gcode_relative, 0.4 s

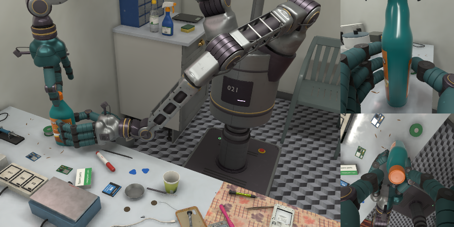R 744 -589 256, 0 -1 -100, -82 -58 1, 56, tips 0 -46 238, 37 140 224, 0 38 238, -37 140 225. L 740 -574 101, 36 -93 0, -93 -36 0, 54, tips 0 42 231, 37 -41 235, 0 -40 234, -37 -40 234. Camera 1512 293 873, -75 -37 -55, -45 89 1

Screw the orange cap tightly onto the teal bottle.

T1 G91 G1 X0.0 Y0.0 Z0.0 A0.0 B0.0 C0.0 S201.7
T1 M100 (thumb) 0.0 -39.2 -7.8
T1 M100 (index) 0.0 15.3 -11.9
T1 M100 (middle) 0.0 44.6 -4.9
T1 M100 (ring) 0.0 15.3 -11.9
T2 G91 G1 X0.0 Y0.0 Z0.0 A0.0 B0.0 C0.0 S39.3
